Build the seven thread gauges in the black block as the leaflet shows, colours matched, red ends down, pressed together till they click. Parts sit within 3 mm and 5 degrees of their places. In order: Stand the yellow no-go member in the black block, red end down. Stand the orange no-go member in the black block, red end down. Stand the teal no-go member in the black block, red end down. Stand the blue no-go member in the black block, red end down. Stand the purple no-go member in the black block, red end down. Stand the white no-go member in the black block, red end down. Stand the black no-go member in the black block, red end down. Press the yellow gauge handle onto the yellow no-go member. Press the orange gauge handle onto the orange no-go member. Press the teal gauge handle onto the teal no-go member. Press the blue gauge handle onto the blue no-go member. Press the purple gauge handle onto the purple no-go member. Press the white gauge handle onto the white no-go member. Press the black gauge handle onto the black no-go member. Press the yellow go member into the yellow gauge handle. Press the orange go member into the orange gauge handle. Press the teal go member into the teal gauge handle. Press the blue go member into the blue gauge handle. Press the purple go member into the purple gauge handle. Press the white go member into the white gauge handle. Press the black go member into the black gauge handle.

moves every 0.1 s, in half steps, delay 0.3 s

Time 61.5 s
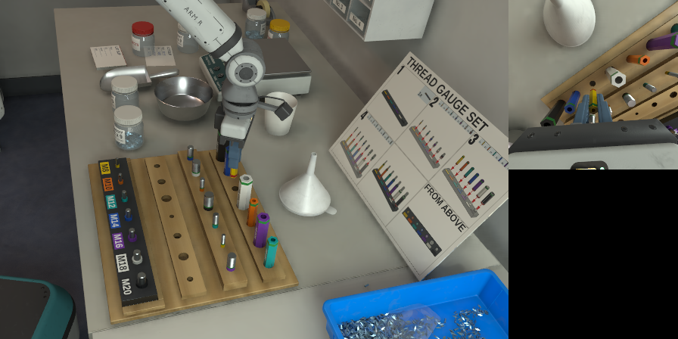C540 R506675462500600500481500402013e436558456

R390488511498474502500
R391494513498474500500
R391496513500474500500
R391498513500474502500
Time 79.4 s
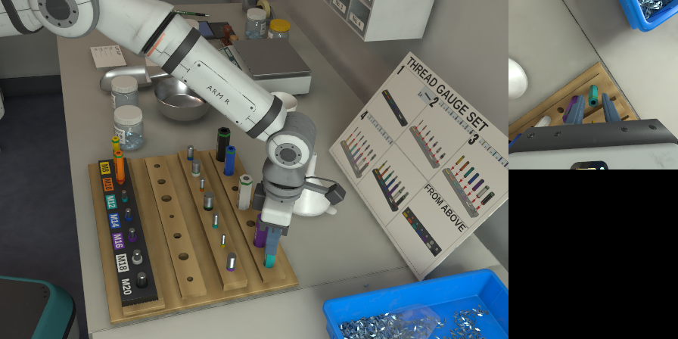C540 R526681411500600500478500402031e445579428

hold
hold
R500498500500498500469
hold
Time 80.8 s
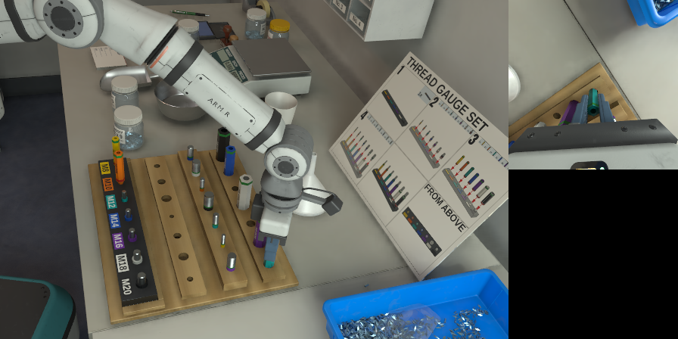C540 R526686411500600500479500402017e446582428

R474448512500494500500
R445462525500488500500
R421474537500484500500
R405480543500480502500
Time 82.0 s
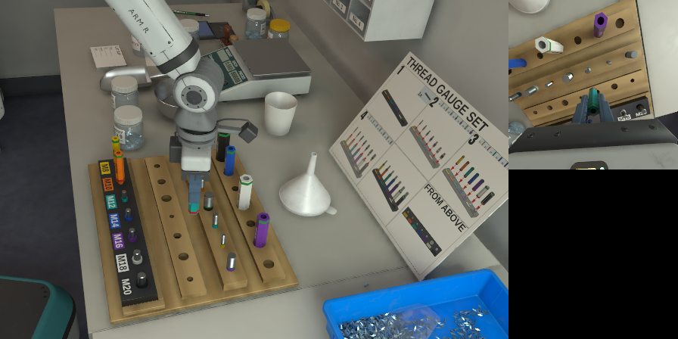C540 R487669429500600500507500400017e425544437

R403506543502480502500
R413510538502482500500
R438514528500488500500
R464514516500492502500
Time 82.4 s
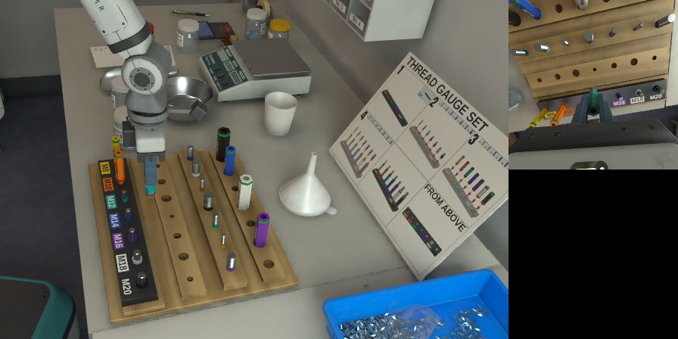C540 R465669439500600500522499403017e415534442

R485510506
hold
hold
hold
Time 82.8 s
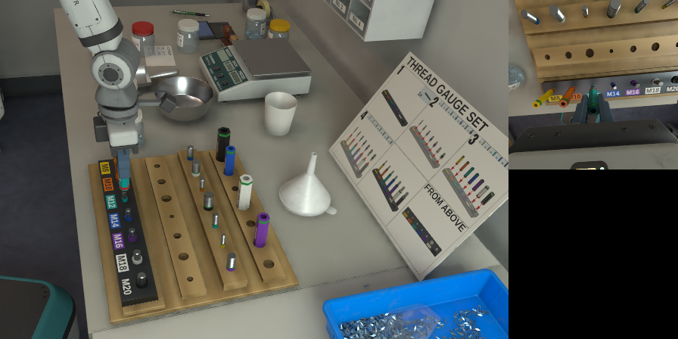C540 R454672444500600500531500405017e410531446

hold
R500502500
R500504502
R500508502
R500510500
R500510498
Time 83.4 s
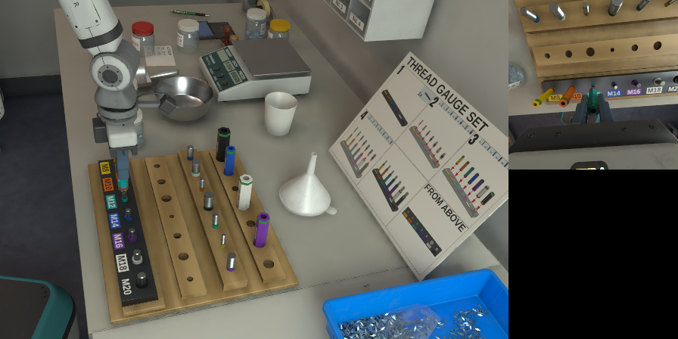C540 R454673444500600500531500405017e411531446

R500510500
R500512500
R500512500
R500512500
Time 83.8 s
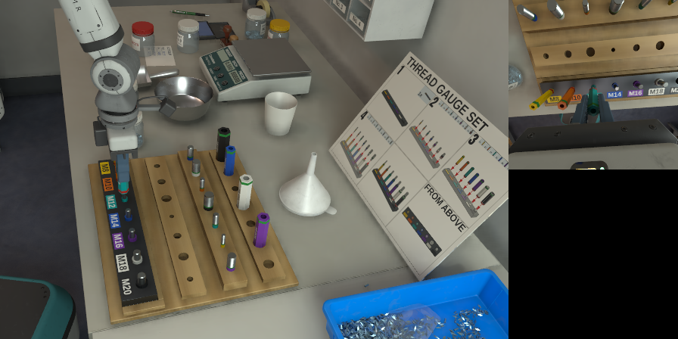C540 R454675444500600500531500405017e413532446

R500510500
R500510500
R500510500
R500512500
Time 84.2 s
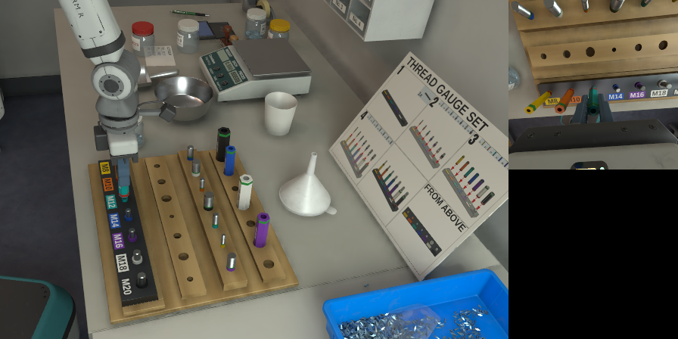C540 R454677444500600500531500405017e415534446

R500514500
R500518500
R502500500
R500498500
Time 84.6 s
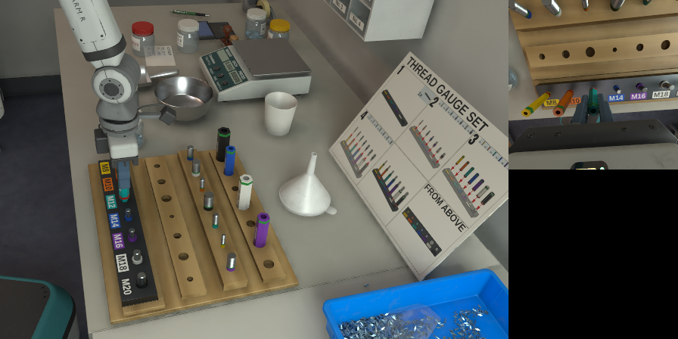C540 R454679444500600500531500405017e416535446

hold
hold
hold
hold
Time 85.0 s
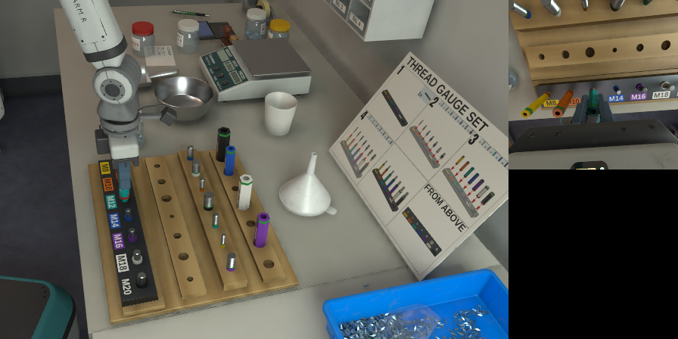C540 R454679444499600500531500405017e416535446

R498498500500500498516
hold
R498500500
hold
hold
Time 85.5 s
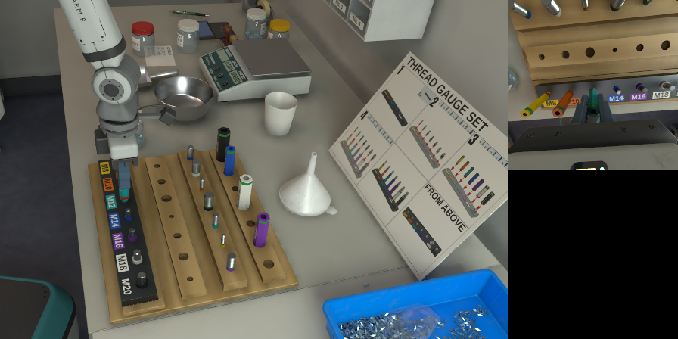C540 R454679444500600500531500405019e416535446

hold
R500486500
R500472500
R500450500
R502438500
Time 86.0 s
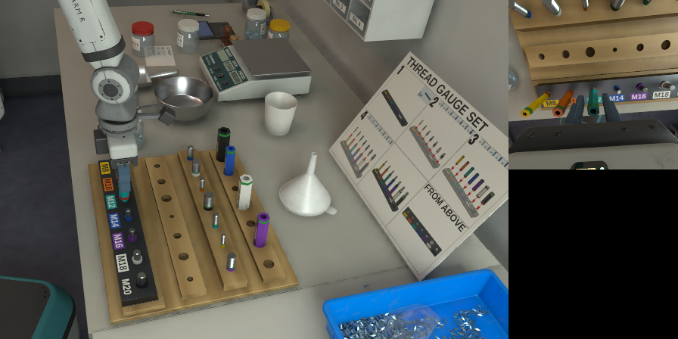C540 R454679444500600500531500405033e416535446

R513444506500504500500
R527462516500508502500
R552480533500516502500
R576492547500522500500
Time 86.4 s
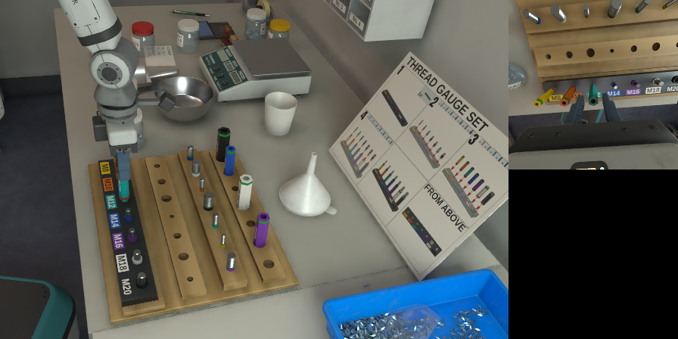C540 R454670444501600500531500405033e409530446

R587502553500526500500
R591508555500526500500
R592512557500526500500
R592514557500526498500
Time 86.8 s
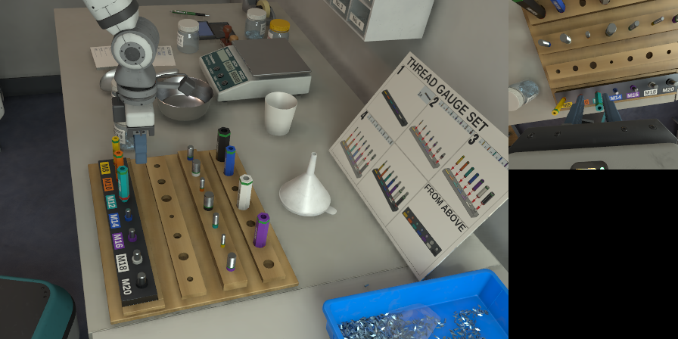C540 R464664450500600500520500402033e409530449

R592516557500528498500
R589518555502526500500
R585520550502524500500
R574522545500522498500
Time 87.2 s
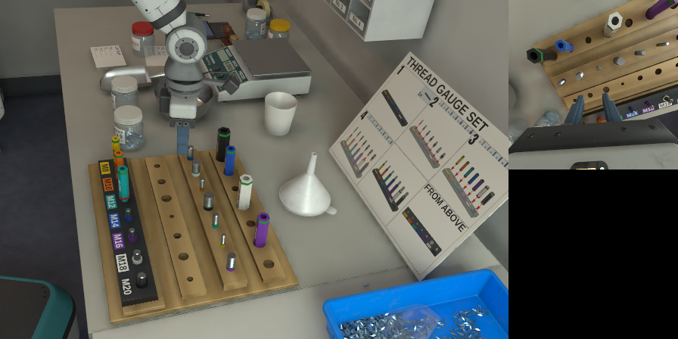C540 R483667462500600500501500400033e421540455

R554520532500516498500
R531514519502510498500
R513506508
hold
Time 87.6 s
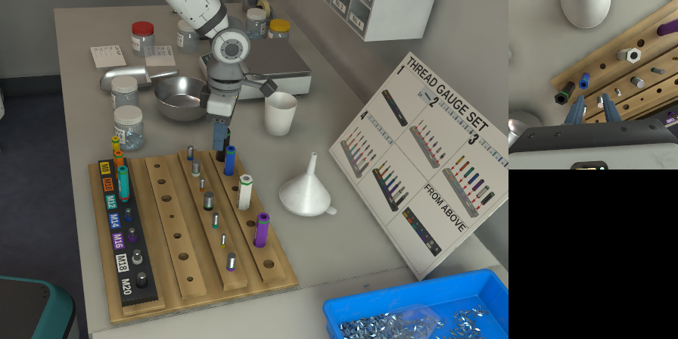C540 R501671472499600500483500401033e431552461

R500500500500500500500
hold
hold
R500506500
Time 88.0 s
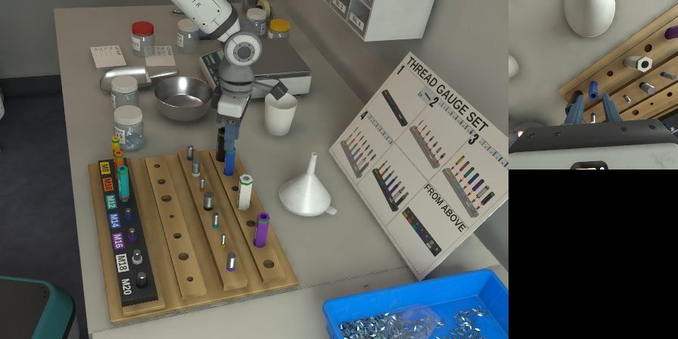C540 R505673475500600500478500402033e434556462

R500514500
R500526500
R500536500
R498542500
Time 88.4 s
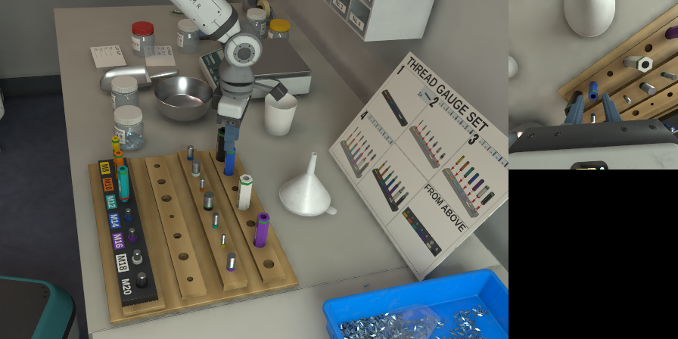C540 R505674475500600500478500402033e434556462

R500540500
R500530500
R500520500
R500508500
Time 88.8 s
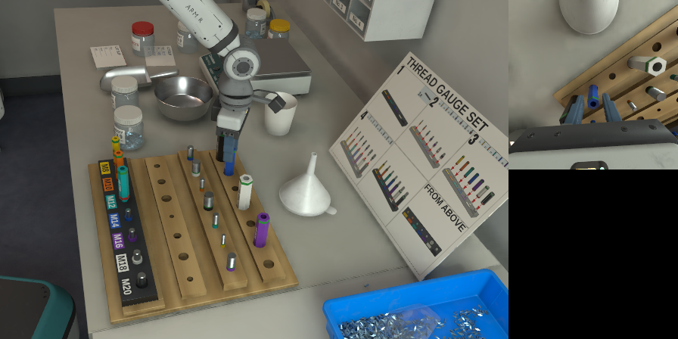C540 R506681475500600500478500402033e437560463

hold
hold
R500500500500500500467
hold
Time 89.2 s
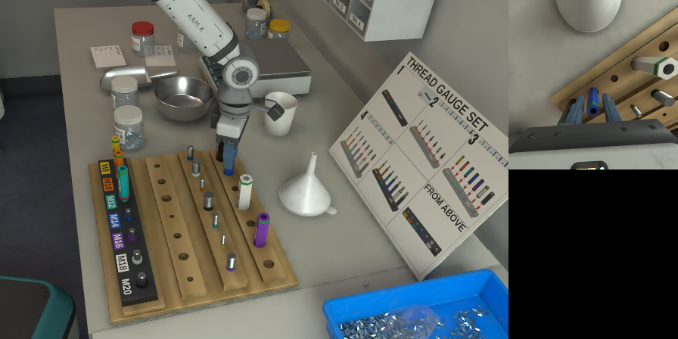C540 R506685475500600500478500402033e438563463

hold
hold
hold
hold
hold
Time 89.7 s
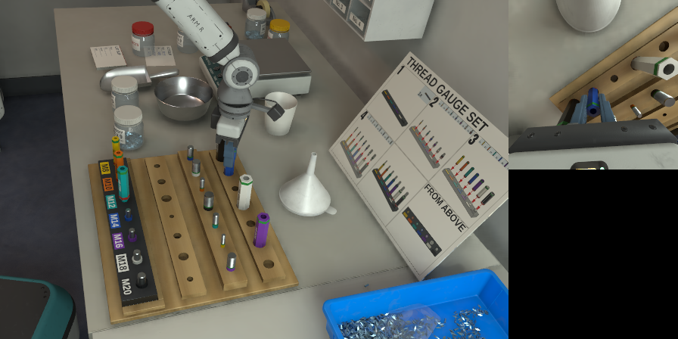C540 R506685475500600500478500402020e438563463

hold
R500486500
R500470500
R498452500
R495442497500498500500
R481450483500494500500
R462464465500488500500
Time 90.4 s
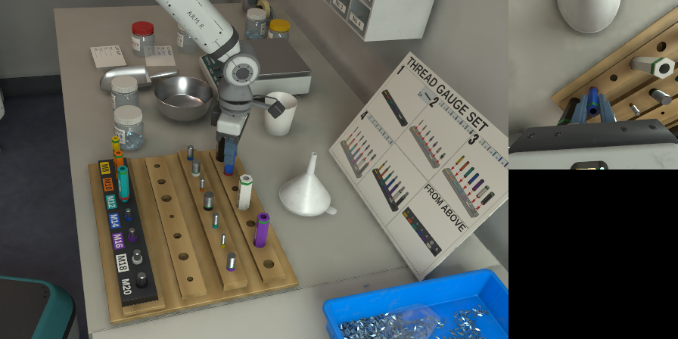C540 R506682475500600500478500402019e437561463

R443476446500482500500
R429480434500478500500
R422486427500476500500
R420492425498474502500
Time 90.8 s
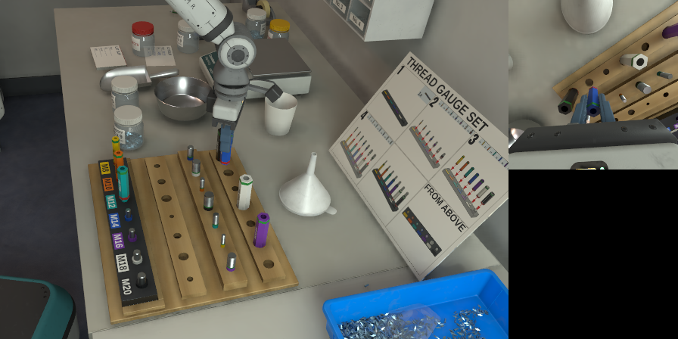C540 R502673472500600500483500401019e432553460

R420496425498474502500
R420498425498474500500
R420500425500476500500
R420502427500476500500
